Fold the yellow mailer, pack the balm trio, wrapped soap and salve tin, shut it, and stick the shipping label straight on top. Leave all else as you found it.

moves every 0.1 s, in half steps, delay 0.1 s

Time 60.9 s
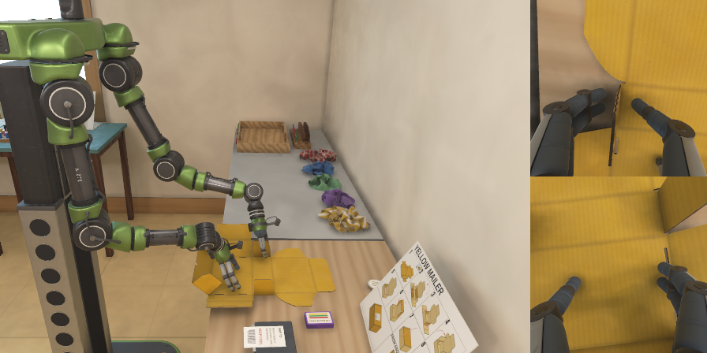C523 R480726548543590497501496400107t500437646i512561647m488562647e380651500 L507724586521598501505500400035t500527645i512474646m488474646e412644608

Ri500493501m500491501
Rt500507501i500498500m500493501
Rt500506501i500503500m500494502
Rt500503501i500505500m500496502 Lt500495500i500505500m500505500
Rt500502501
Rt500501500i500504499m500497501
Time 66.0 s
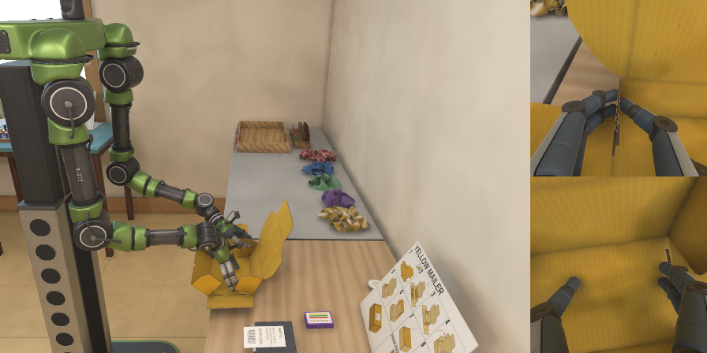C523 R480726548543590497501496400110t500436645i512563647m488563647e380651500 L491716585579561503504500400000t500506644i512493646m488493646e366651611

R478442505
R472426507
R454414502500498500500
R431410495
R414412494500496500500
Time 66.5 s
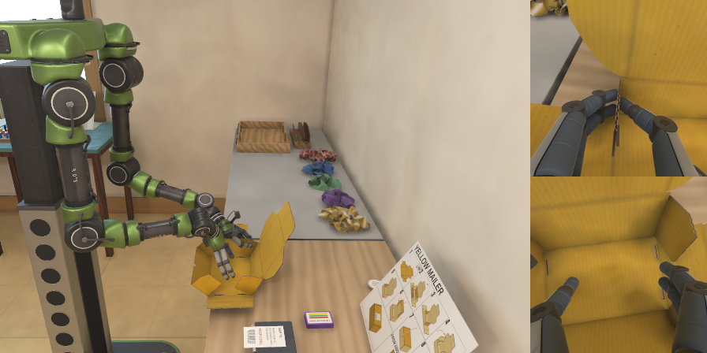C523 R474713549543590495502494400112t500434645i512564647m488564647e374651498 L491716586579561503504500400000t500506644i512493646m488493646e366651611

R408422493499494497500
R412452497495484491500
R418486500491474487500
R422512504487464480500
R424522505487462480500
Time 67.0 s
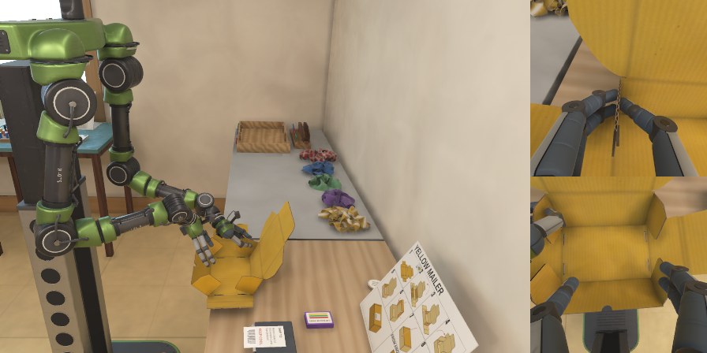C523 R456702548548588497512490401112t500434645i512564647m488564647e359649488 L491716586579561503504500400000t500506644i512493646m488493646e366651611

R425522508488460479500
R428524507488460479500
R435530511487462480500
R447542517488464483500
R480564532492468489500
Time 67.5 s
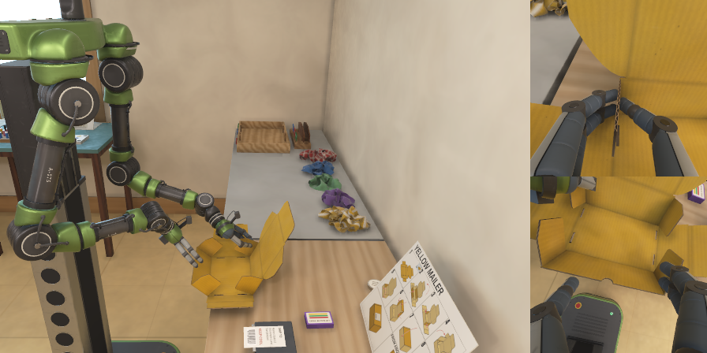C523 R441707550560580504536477410112t500434645i512564647m488564647e351644476 L491716585579561503504500400000t500506644i512493646m488493646e366651611

R512580544495472493500
R543558539497482496500
R557520524502492496500
R562484510505500498500
R561468503510502498500
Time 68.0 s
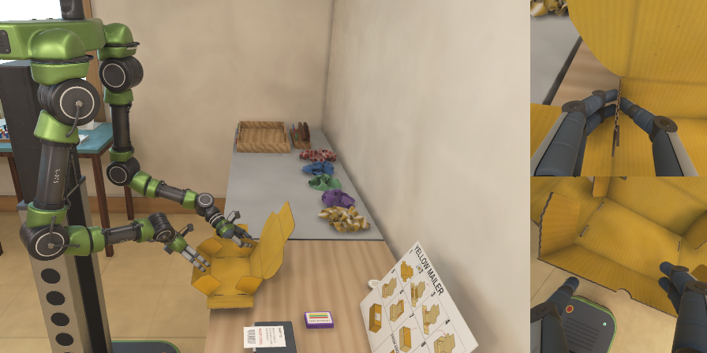C523 R446717557563577511548472417112t500434645i512564647m488564647e356647480 L491716586579561503504500400000t500506644i512493646m488493646e366651611

R559470502514504498500
R559480502517504497500t500501500
R555494502516504499500
R548502501515504501500
R533504501 Lt500478488i500521488m500520489
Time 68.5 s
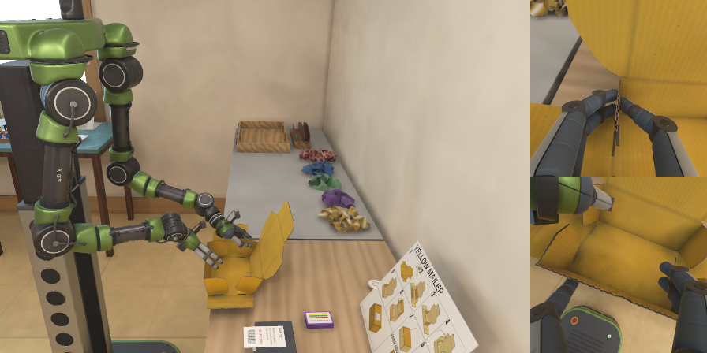C523 R458713557564575518546481414113t500434645i512564647m488564647e358648487 L491716585579561503504500400000t500506644i512493646m488493646e366651611

R518504500t500502501
R509502500503502499500
Rt500503501
hold
Rt500504501
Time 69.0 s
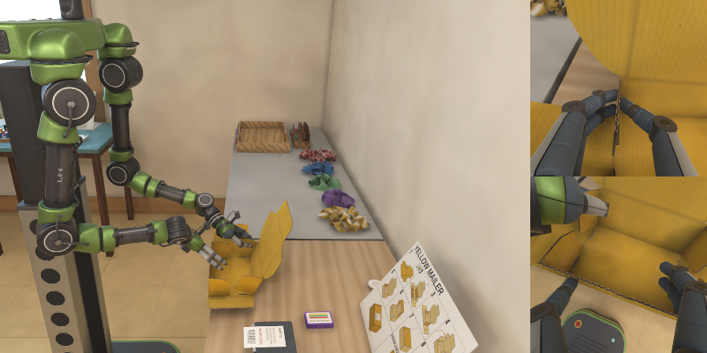C523 R460713557564574521547485413114t500433645i512564647m488564647e360649490 L491716585579561503504500400000t500506644i512493646m488493645e366651611

Rt500504501
R507502504t500504501
Rt500504501 L492508498501500494500
L484512497500498482500
L473514496501498471500
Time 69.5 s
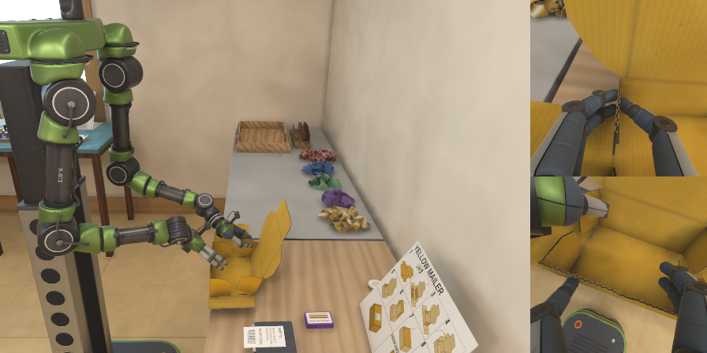C523 R461713557564574521547485413113t500434645i512564647m488564647e360649490 L491716585580559504505500400000t500507644i512493646m488493645e366651611

Rt500504502 L466518497501496465500
L468518498501496465500
L478516500501498470500
L488512503502498479500
hold
